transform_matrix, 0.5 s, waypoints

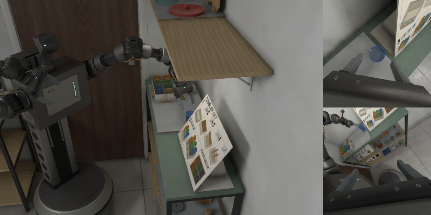R 290 -135 1203, 36 58 -73, 55 -77 -34, 110. L 632 470 964, 46 -7 -88, -16 -99 0, 80. Base. Camera 1446 -754 1964, -52 63 -57, 77 64 0
right matrix: 0.755 0.547 0.361 0.290 0.276 -0.766 0.581 -0.135 0.594 -0.339 -0.730 1.203; gripper: 0.110
left matrix: 0.874 -0.156 0.460 0.632 -0.138 -0.988 -0.073 0.470 0.466 0.000 -0.885 0.964; gripper: 0.080
base: 0.000 0.000 0.000

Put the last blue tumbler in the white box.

right matrix: 0.755 0.547 0.361 0.290 0.277 -0.766 0.581 -0.134 0.594 -0.339 -0.730 1.203
left matrix: 0.871 -0.163 0.464 0.662 -0.145 -0.987 -0.075 0.465 0.470 -0.001 -0.883 0.907
